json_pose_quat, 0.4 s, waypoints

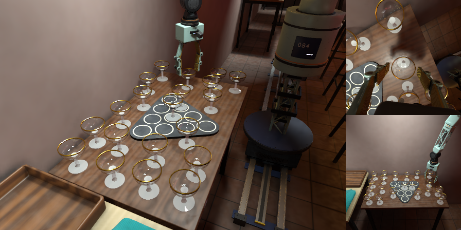R 476 -565 115, 0 0 -100, -82 58 0, 106. Base. Camera 1615 -165 647, -75 -33 -57, -40 92 0
{"arm": {"position": [0.476, -0.565, 0.115], "rotation": [0.000, -0.461, 0.888, 0.002], "gripper": 0.106}, "base": [0.000, 0.000, 0.000]}

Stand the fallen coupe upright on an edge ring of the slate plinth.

{"arm": {"position": [0.476, -0.566, 0.102], "rotation": [0.000, -0.460, 0.888, -0.001]}}
